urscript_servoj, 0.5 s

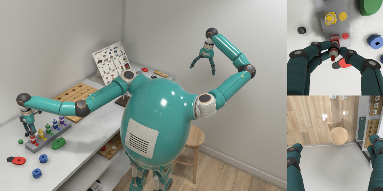R joints 116 51 -52 99 119 -115 -6, 361 -89 1233, 0 0 -100, 0 100 0, 126, tips 0 -75 146, 12 74 147, -12 74 147. L joints -65 19 88 60 -106 95 143, -450 586 907, 4 5 -100, -21 -97 -6, 14, tips 0 16 145, 12 -15 146, -12 -15 146. Torso joints 475. Base. Camera -1047 -434 1896, 74 39 -55, 52 -85 9
servoj([2.0166, 0.8963, -0.9010, 1.7269, 2.0753, -2.0135, -0.0992]) # right
rq_move(0) # right
set_thumb([0.000, -0.075, 0.146]) # right
set_index([0.012, 0.074, 0.147]) # right
set_middle([-0.012, 0.074, 0.147]) # right
servoj([-1.1299, 0.3234, 1.5368, 1.0401, -1.8554, 1.6515, 2.5004]) # left
rq_move(226) # left
set_thumb([0.000, 0.016, 0.145]) # left
set_index([0.012, -0.015, 0.146]) # left
set_middle([-0.012, -0.015, 0.146]) # left
set_torso([0.475])
set_base([0.000, 0.000, 0.0000])

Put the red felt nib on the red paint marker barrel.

servoj([-1.1161, 0.3265, 1.5255, 1.0203, -1.8571, 1.6362, 2.4898]) # left
rq_move(255) # left
set_thumb([0.000, 0.004, 0.140]) # left
set_index([0.012, -0.007, 0.143]) # left
set_middle([-0.012, -0.005, 0.142]) # left
